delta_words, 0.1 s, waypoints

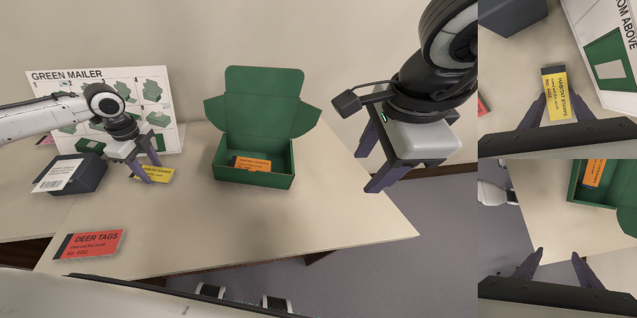R 272 265 210, 28 95 13, 15 -17 97, 74. L -294 431 330, 0 100 0, 17 0 99, 57. Base. Camera 446, 0 74 67, 100 0 0

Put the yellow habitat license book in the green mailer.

R tipaway 0 L right 7 up 34 away 1 tipaway 0 close 12 B500500500
